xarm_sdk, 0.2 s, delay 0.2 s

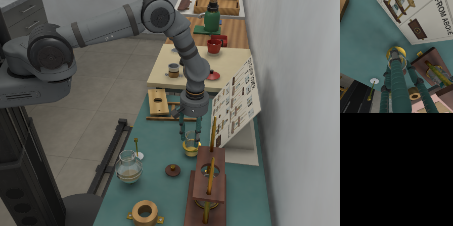R 560 -82 827, 0 0 -100, 93 -36 0, 54. Base. Camera 308 -861 1564, 16 78 -60, 98 -21 0
arm.set_servo_cartesian([560.1, -82.2, 826.7, -179.9, 0.0, 69.1])
arm.set_gripper_position(359)
base.move(0.0, 0.0, 0.0)

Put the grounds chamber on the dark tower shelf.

arm.set_servo_cartesian([533.9, -114.9, 895.5, -179.8, 0.0, 69.1])
arm.set_gripper_position(305)
base.move(-0.1, -0.2, 0.0)
